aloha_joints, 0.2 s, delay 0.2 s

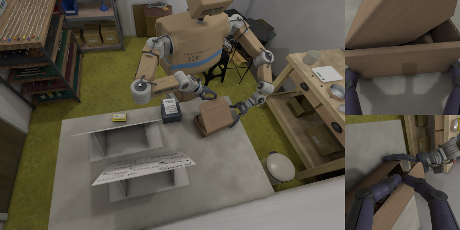R joints 87 44 -88 135 -44 -18 114, 337 -46 155, 26 71 -66, 41 53 74, 1, tips 0 -9 146, 0 8 147. L joints 67 22 -86 62 -45 34 124, 441 30 18, -10 -84 -53, -99 12 0, 126, tips 0 78 144, 0 -70 147. Torso joints 509. Base. Camera 742 -608 973, -43 29 -85, 49 87 6
[1.174, 0.392, -1.497, 1.075, -0.777, 0.587, 2.170, 1.00, 0.000, 0.078, 0.144, 0.000, -0.070, 0.147, 1.516, 0.770, -1.544, 2.362, -0.762, -0.315, 1.985, 0.01, 0.000, -0.009, 0.146, 0.000, 0.008, 0.147, 0.509, 0.000, 0.000, 0.000]

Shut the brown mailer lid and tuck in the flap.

[1.176, 0.389, -1.500, 1.070, -0.779, 0.591, 2.168, 0.93, 0.000, 0.052, 0.151, 0.000, -0.029, 0.152, 1.453, 0.770, -1.559, 2.316, -0.723, -0.332, 1.894, 0.00, 0.000, -0.005, 0.146, 0.000, 0.007, 0.146, 0.509, 0.000, 0.000, 0.000]
